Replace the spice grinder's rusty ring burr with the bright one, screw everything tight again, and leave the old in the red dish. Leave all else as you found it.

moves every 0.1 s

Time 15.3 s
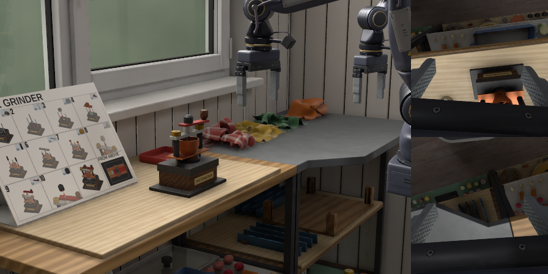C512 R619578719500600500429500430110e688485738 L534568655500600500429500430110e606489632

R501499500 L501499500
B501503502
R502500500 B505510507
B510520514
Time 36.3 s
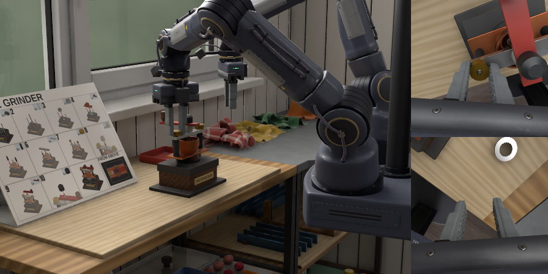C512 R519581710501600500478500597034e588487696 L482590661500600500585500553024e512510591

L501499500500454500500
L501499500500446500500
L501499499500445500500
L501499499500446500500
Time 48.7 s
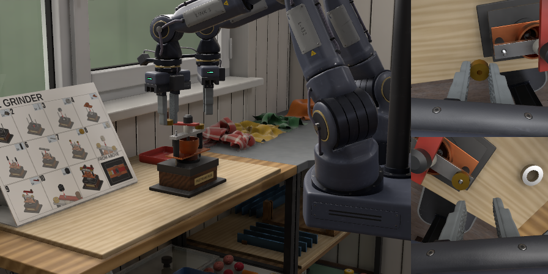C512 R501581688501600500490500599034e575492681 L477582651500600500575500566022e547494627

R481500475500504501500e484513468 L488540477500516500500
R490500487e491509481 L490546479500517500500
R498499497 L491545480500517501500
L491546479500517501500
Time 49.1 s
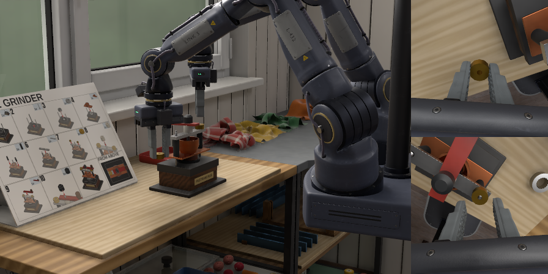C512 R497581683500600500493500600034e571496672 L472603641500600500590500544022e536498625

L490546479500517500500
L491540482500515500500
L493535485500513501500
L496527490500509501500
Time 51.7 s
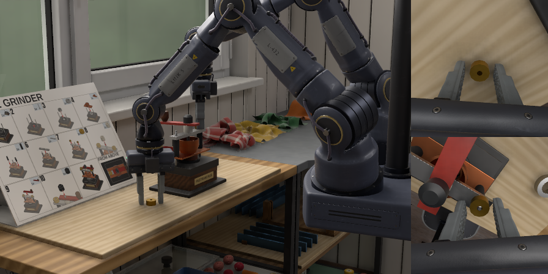C512 R497590683500600500492500600034e567498669 L468627633500600500598500522036e520510624

hold
R501499500
hold
hold
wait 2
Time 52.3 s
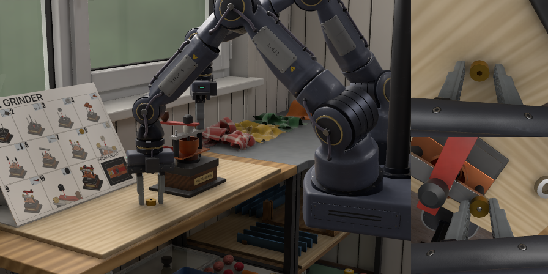C512 R497590683500600500492500600024e567498669 L468627633500600500598500522036e520510624

R501499500500477500500 L501489500
R501499500500454500500 L501477500500501500500
R501499500500446500500 L501467499500505500500
R501499500500446500500 L500460498499509500500
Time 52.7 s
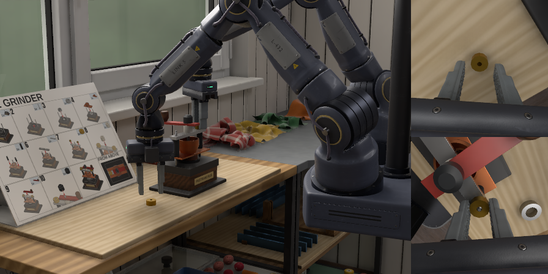C512 R497590683500600500442500581024e568497674 L468619633500600500598500518036e524506622

R501499500499446500500 L500454497499512500500
R501499500499445500500 L500450496500515500500
R502499499500445500500 L499449495500516500500
R502499499500446500500 L500450496500515500500
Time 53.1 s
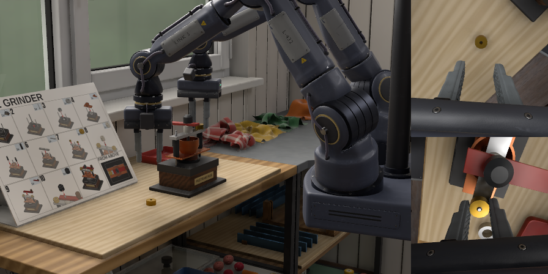C512 R497590683500600501401500511024e568496683 L467597631500600500600500497036e532497614

R502499499499447500500 L500459497500513500500
R502499499499446500500 L500468498500514500500
R502499499500446499500 L501482499499527500500
R502499499500446499500 L501493499499543500500
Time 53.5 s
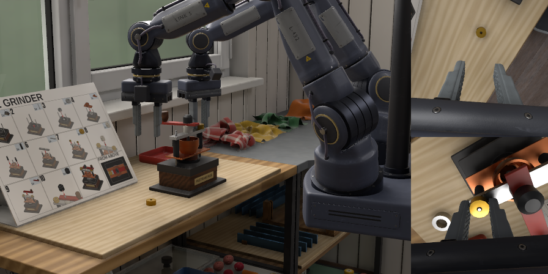C512 R497590683500600500424500435024e568497691 L467584630499600500595500468036e535493608

R502499500500447500500 L501500500500550500500
R503499500500446500500 L501500500500551500500
R503499500500446499500 L502499500500552500500
R503499500500446499500 L502499500499552500500
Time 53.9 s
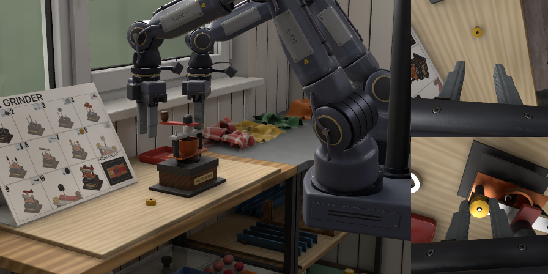C512 R497590683499600500495500400024e567498698 L467584630500600500546500411036e533493601

R503499500500446499500 L501499499499552500500
R503499500500446499500 L501499500500551500500
R503499500500446500500 L501499500500551500500
R503499500500446500500 L502500500500552500500
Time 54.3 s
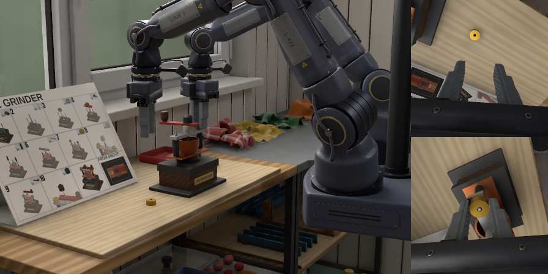C512 R497590683499600500569500428024e567500705 L467584630500600500470500405036e531494596

R502499501501445500500 L502499500500553500500
R502499501501446500500 L501499500499551500500
R502499501500446500500 L501499501499551500500
R502499501500447500500 L501499501500551500500
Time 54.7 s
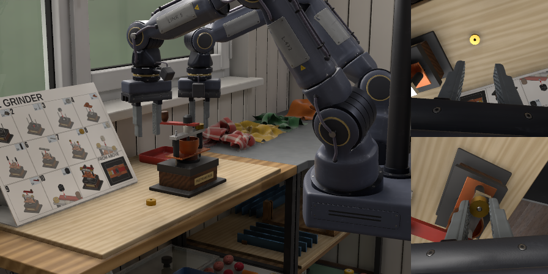C512 R497590683500600500600500503024e566503711 L467584630500600500411500455036e529495592

R502499501501447500500 L501499500500552500500
R502499501501447500500 L501499500500551500500
R502499501500447500500 L502500500500551500500
R501499501500447500500 L502500500500547500500
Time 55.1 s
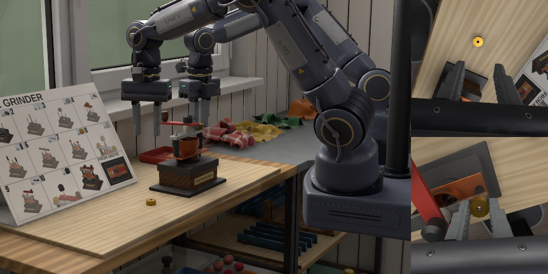C512 R497590683500600500567500574024e565506716 L467584630500600500405500531036e527497588

R501499501500445500500 L501499500500530500500
R501499500500445500500 L501499501500511500500
R501499500500445500500
R501499500500450500510 L501499500
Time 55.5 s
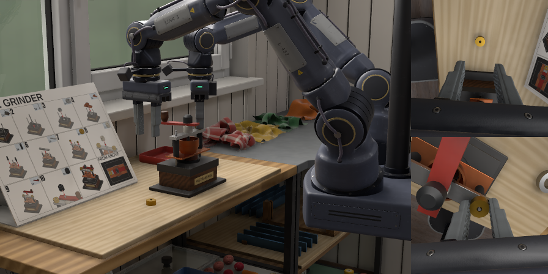C512 R497590683500600500490500599024e563510721 L467584630500600500417500555036e526498587

R501499500500469500500
hold
hold
hold
hold
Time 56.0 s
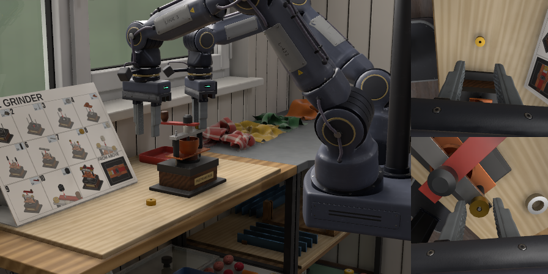C512 R497590683500600500463500593034e563512722 L467584630500600500416500555036e526497587

R501500500500523500500
R501500500500546500500
R502499500500554500500
R502499500500555500500
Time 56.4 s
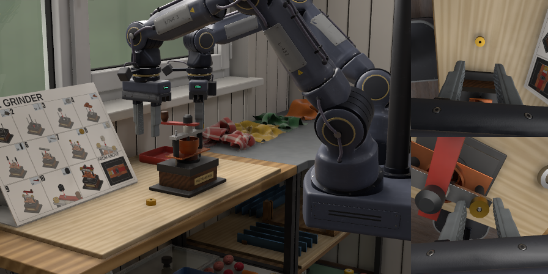C512 R497590683500600500517500598034e564509719 L467584630500600500416500555036e526497587

R501499500500555500500
R501499500500554500500
R501499500500556500500
R501499500500556500500
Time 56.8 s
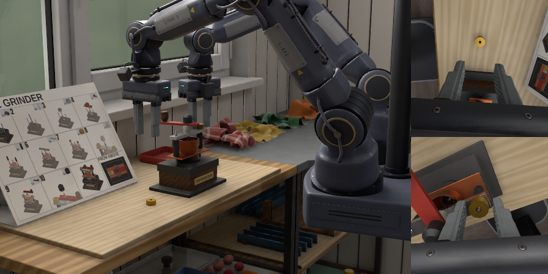C512 R497590683500600500585500553034e565505714 L467584630500600500416500555036e526498587

R501499500500556500500
R501499500500556500500
R501499500500555500500
R501499500500555500500
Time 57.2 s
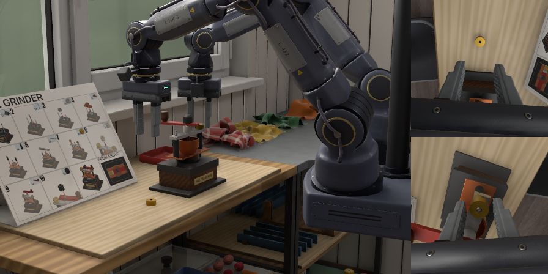C512 R497590683500600500596500472034e566501708 L467584630500600500416500555036e526498587

R501499500500555500500
R501499500500554500500
R502499500500554500500
R502499500500555500500
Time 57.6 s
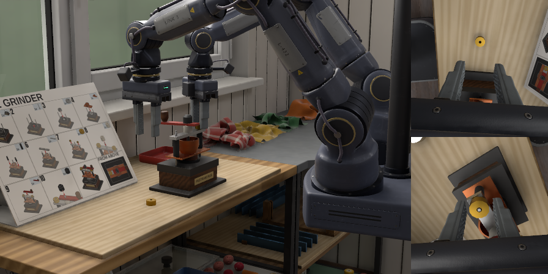C512 R497590683500600500543500410034e567499702 L467584630500600500416500555036e526498587

R501500500500554500500
R501500500500554500500
R501499500500555500500
R501499500500555500500
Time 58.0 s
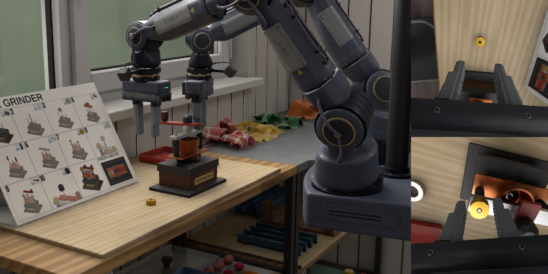C512 R497590683500600500463500407034e567497695 L467584630500600500416500555036e526498587

R501499500500555500500
R501500500500555500500
R501500501500555500500
R502499501500556500500
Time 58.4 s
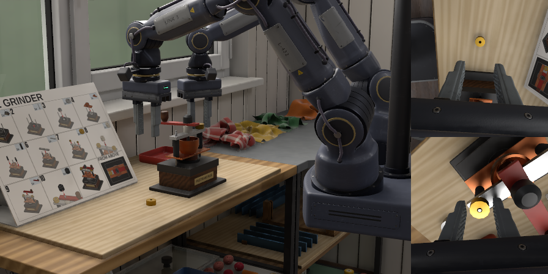C512 R497590683500600500406500466034e568496687 L467584630500600500416500555036e526498587

R502499500500555501500
R502500500500555501500
R501499500500554500500
R501499500500556500500
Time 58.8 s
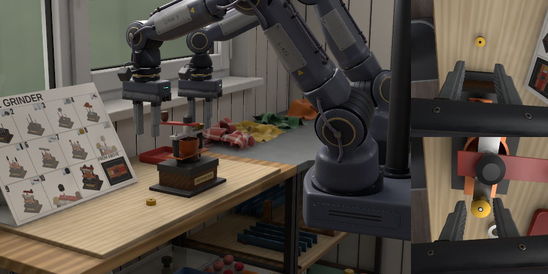C512 R497590683500600500411500547034e568496679 L467584630500600500416500555036e526498587

R501499500500556500500
R501500501500554500500
R501500501500555500500
R502500500500551500466e497508473
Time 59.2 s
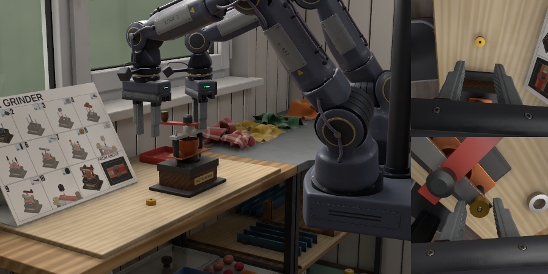C512 R497590683500600500476500597034e567498671 L467584630500600500416500555036e526498587

R501499500500531500500e497508475
hold
hold
R502500500500500500500
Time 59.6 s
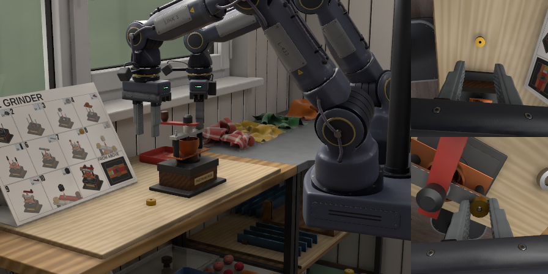C512 R497590683500600500503500600023e567500664 L467584630500600500416500555036e526497587

hold
hold
hold
hold
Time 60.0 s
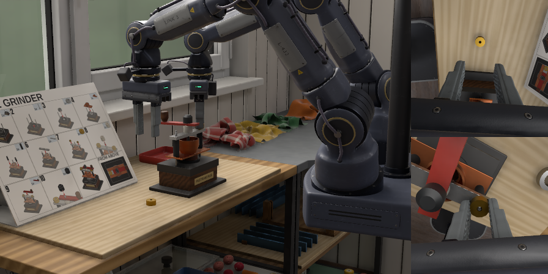C512 R497590683500600500504500600023e567500664 L467584630500600500416500555036e526497587

R501500500500477500500
R501500500500453500500
R501500500500445500500
R501500500500446500500
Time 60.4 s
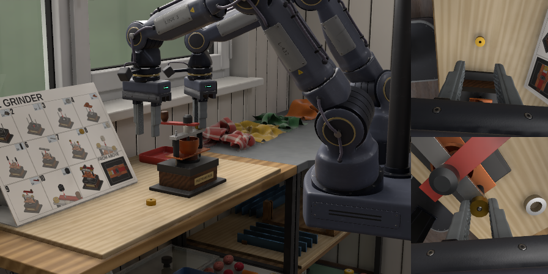C512 R497590683500600501451500587023e567498670 L467584630500600500416500555036e526497587

R501500500499445500500
R501500500499445500500
R502500500500445500500
R502500499499446500500
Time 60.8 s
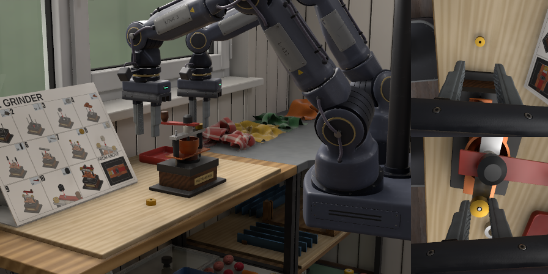C512 R497589683500600501403500522023e568496679 L467584630500600500416500555036e526497587

R502500499499445500500
R502500499500445500500
R502500499500445499500
R502500499500446499500
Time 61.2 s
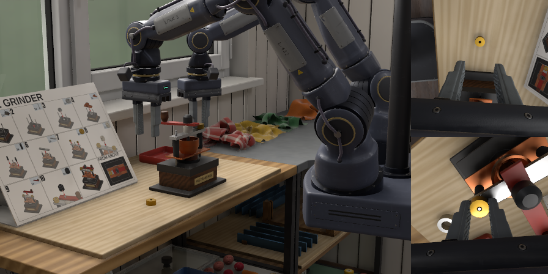C512 R497589683500600501418500443023e568496687 L467584630500600500416500555036e526497587

R502500499499445500500
R503500500499446499500
R503500500500445499500
R503500500500446500500e498504513
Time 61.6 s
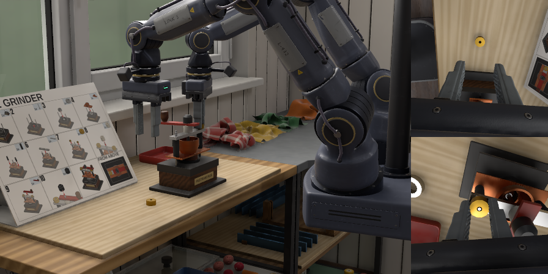C512 R497589683500600500488500401023e567497695 L467584630500600500416500555036e526497587

R503500500500446499500
R503500500500446499500
R503500500500444500500
R503500500500444500500
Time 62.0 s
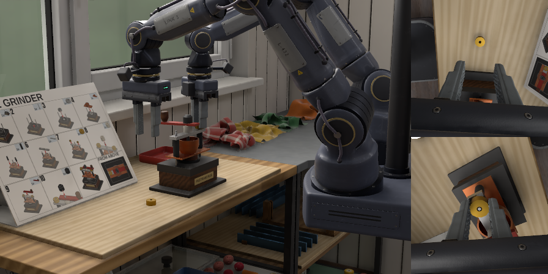C512 R497589683500600500565500424023e567499701 L467584630500600500416500555036e526497587

R502500501500445500500
R502500501501445500500
R502500501501446500500
R502500501500445500500
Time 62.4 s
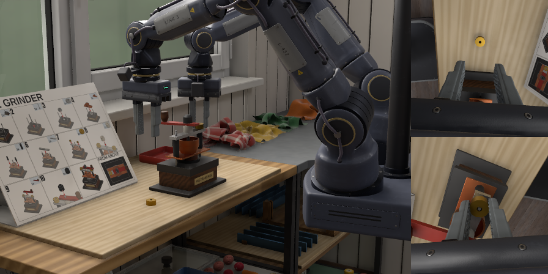C512 R497589683500600500600500498023e566501708 L467584630500600500416500555036e526497587

R502500501500446500500
R502500501500446500500
R502500501500445500500
R501500501500445500500
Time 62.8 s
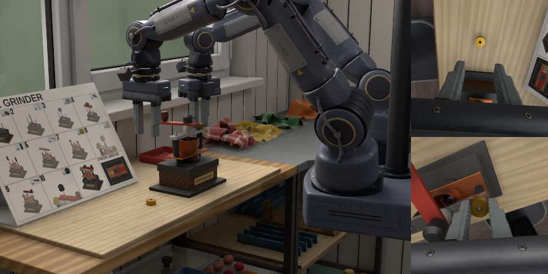C512 R497589683500600500569500572022e565504714 L467584630500600500416500555036e526498587

R501500501500445500500
R501500500500444500500
R501500500500444500500
R501500500500450501511
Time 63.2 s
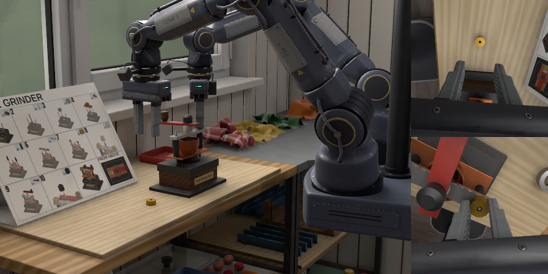C512 R497589683500600500493500600022e564508719 L467584630500600500416500555036e526498587

R501500500500469500500
R501500500500489500500
hold
hold
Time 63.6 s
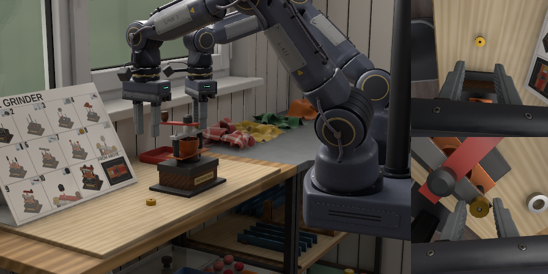C512 R497589683500600500465500594033e563510721 L467584630500600500416500555036e526498587

hold
R501499500500524500500
R501499500500547500500
R501499500500554500500
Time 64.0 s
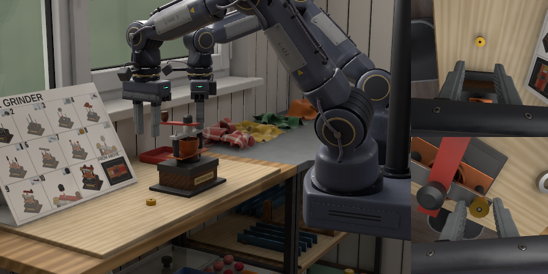C512 R497589683500600500510500600033e564508718 L467584630500600500416500555036e526498587

R501499500500555500500
R501499500500555500500
R501499500500555500500
R501499500500555500500
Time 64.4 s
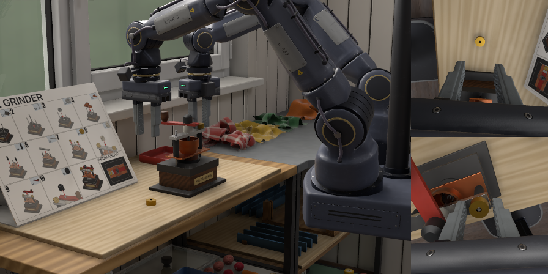C512 R497589683500600500580500559033e565504713 L467584630500600500416500555036e526498587

R501499500500556500500
R502499500501555500500
R502499500501556500500
R501499500500555500500
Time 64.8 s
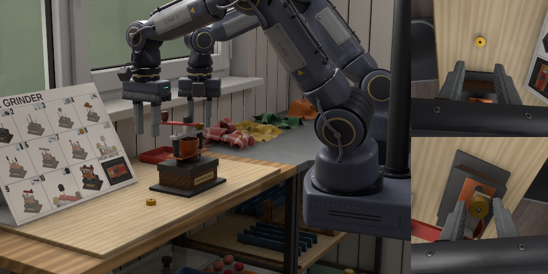C512 R497589683500600500598500480033e566501707 L467584630500600500416500555036e526498587

R501499500500555500500
R501499500500556500500
R501500500500556501500
R501500500500555500500
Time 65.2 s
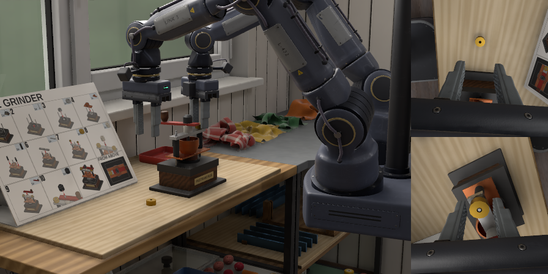C512 R497590683500600500550500414033e567499701 L467584630500600500416500555036e526498587

R502499500500555500500
R501499500500555500500
R501499500500555500500
R501499500500554500500
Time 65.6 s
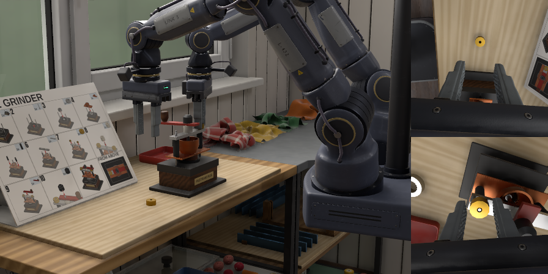C512 R497589683500600500470500405033e567497694 L467584630500600500416500555036e526498587

R501500500500555500500
R502500500500556500500
R502499500500556500500e500498479
R501499501500555501500
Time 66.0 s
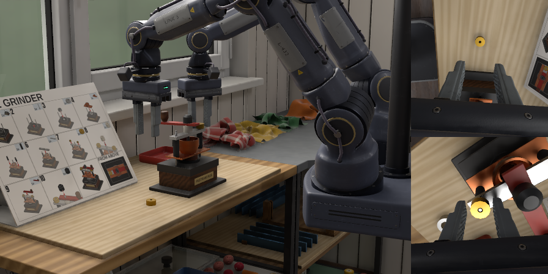C512 R497589683500600500409500459033e568496686 L467584630500600500416500555036e526497587

R501499500500555501500
R501500500500555500500
R501500500500554500500
R501499501500555500500
